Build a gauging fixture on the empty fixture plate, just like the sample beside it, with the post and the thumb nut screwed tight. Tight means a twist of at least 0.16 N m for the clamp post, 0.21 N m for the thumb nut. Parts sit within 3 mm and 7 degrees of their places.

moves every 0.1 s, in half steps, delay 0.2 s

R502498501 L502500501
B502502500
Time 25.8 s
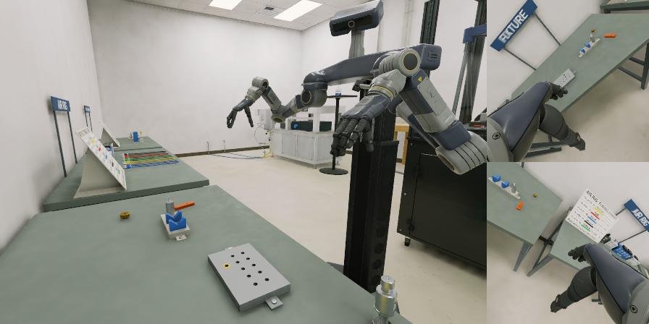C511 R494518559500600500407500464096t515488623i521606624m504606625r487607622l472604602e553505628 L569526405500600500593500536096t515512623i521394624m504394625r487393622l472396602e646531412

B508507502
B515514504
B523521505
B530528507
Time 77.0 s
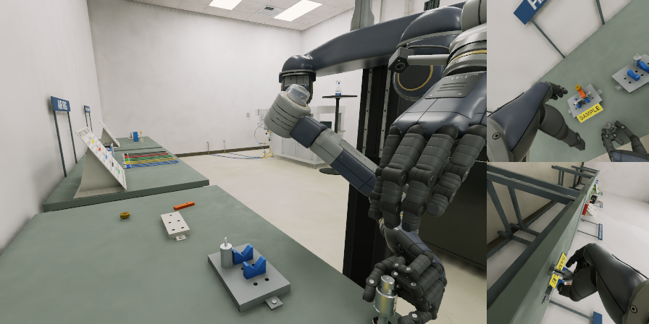C511 R551573327420542457547500412021t515522624i516573625m506544574r490540566l479539560e525503405 L546526314500600500589500546096t515512623i521394624m504394625r487393622l472396602e622530330

Rt500504500i499496500
Rt500504500i500496500
Rt500499500i500495500
Ri500495500
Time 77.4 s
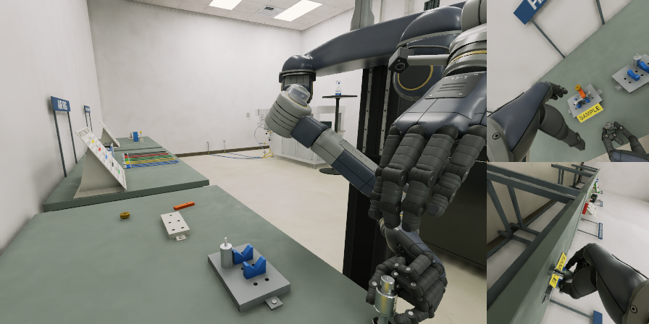C511 R551573327420542458546500411014t515527625i515568625m506544574r490540566l479539560e526503405 L546526315500600500589500546096t515512623i521394624m504394625r487393622l472396602e622530330

Rt500504499i500497499
Rt501511498i501492498m500500498r500500498l500500498
Rt501517496i502487496m500500497r500500497l501500497
Ri502486496m500500497
R501494503t501516495i502485495m500500497r500500497l501501497
R501488503m500500497r500500497
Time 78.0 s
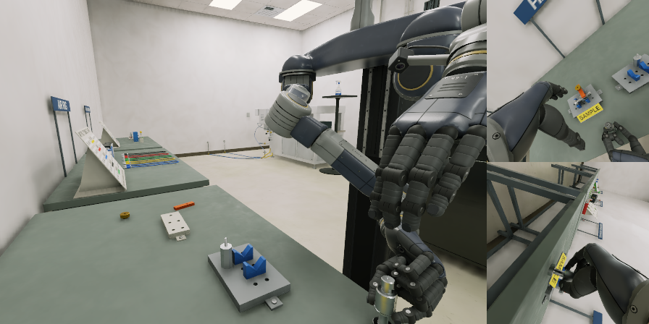C511 R551573327420542458546500411011t515528624i515565625m506544573r490540564l479539558e526503405 L546526314500600500589500546096t515512623i521394624m504394625r487393622l472396602e622530330

R497466503m500500497l500500498
R493448508499500497500m500500497r500500497l500500498
R484446513494506489500e466468504
R478456519488512480500m500500497r500500497l500501498e465478508
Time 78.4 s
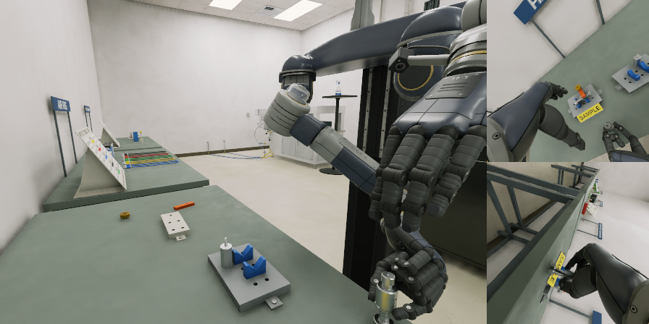C511 R551571327420542458546500411011t516529624i515565625m506544569r490540561l479540555e524501405 L546526314500600500589500546096t515512623i521394624m504394625r487393622l472396602e622530330

R472468522485516477500
R470478523482516474500t500516496m500500497r499501498l500501498
R468484526483518472500
R466488528483518472500
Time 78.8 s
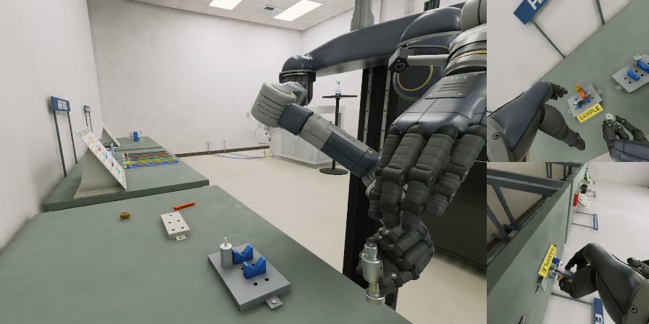C511 R546561331423549460539487409011t516529624i515565625m506544565r491540558l479540553e516497407 L546526315500600500589500546096t515512623i521394624m504394625r487393622l472396602e622530330

R464488527483518472500m500501499r500501499l500501499e460510525
R463488529483518472500e462508526
R465486529482518474500e464508527
R466488528482516474500r500502499
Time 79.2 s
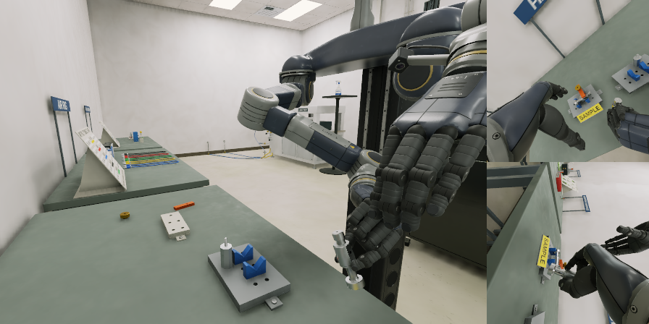C511 R538558336430561463521468408011t515528624i515565625m506544563r490541557l478541551e506499412 L546526314500600500589500546096t515512623i521394624m504394625r487393622l472396602e622530330

R464488527483516472500
R463490529483518472500
R463490529483518472500
R465490529483518472500e469512537
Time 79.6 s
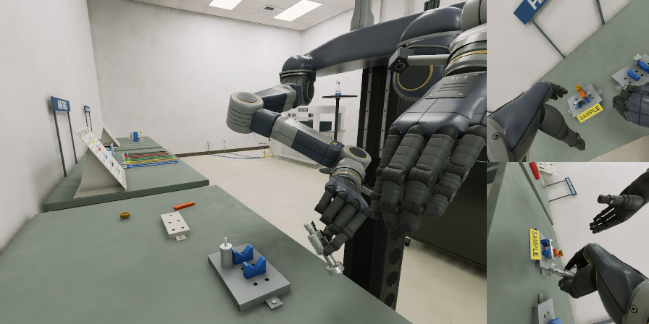C511 R531556342439570463501454411012t515528624i515565625m506545563r490543556l478542551e497502420 L546526314500600500589500546096t515512623i521394624m504394625r487393622l472396602e622530330

R463490529483518472500
R463490529482516474500
R463490529482516474500
R464492531483518472500
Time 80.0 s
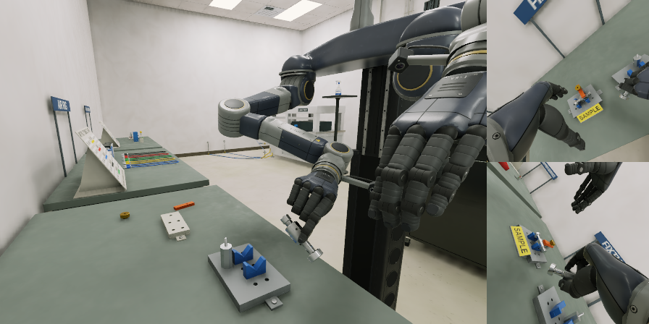C511 R523555348450577460478445420012t515528625i515564625m506545563r490543555l478542551e490505429 L546526314500600500589500546096t515512623i521394624m504394625r487393622l472396602e623530330

R464494531485518473500e478516547
R463492529485516473500e480512546
R463492529483516472500e480516552
R463494531483518472500e483518556
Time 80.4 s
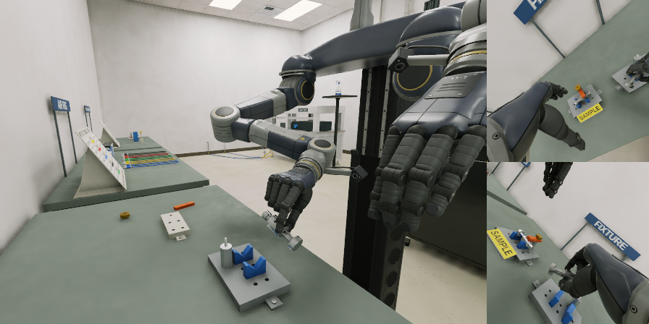C511 R515554354462581456456442431012t515528625i515564625m506545563r490543555l478542551e484509440 L546526315500600500589500546096t515512623i521394624m504394625r487393622l472396602e623530330

R465494529483518472500e487520555
R466496528483518472500e490520554
R469502525482516474500e496522550
R473512520484516475500e500524545
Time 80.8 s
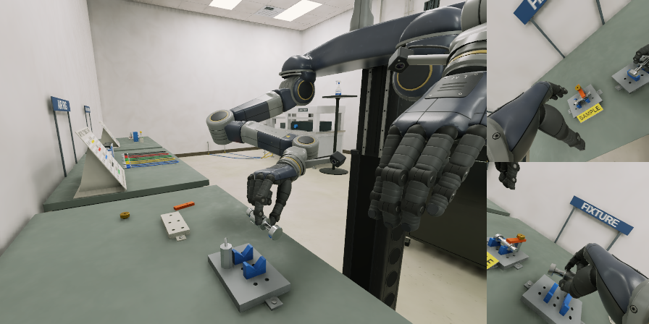C511 R507553359474582449436446446012t515528624i515564625m506545563r490543555l478542551e480513452 L546526314500600500589500546096t515512623i521394624m504394625r487393622l472396602e623530330

R476532512491510484500e503520531
R481548505e505516519
R487550501e508516507
R494542498e506514500
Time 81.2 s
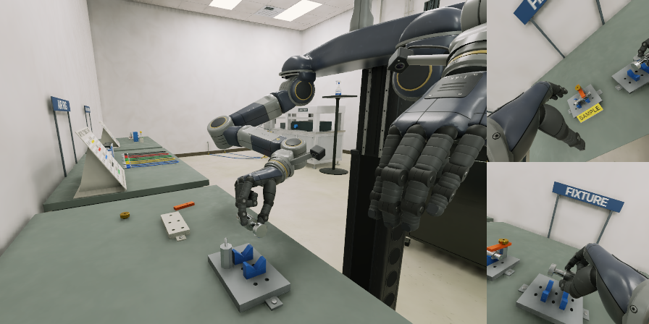C511 R501555363482580443422453459012t514528624i515564625m506545563r490543555l478542551e480518462 L546526315500600500589500546096t515512623i521394624m504394625r487393622l472396602e623530330

R498524499e505508498
hold
hold
hold
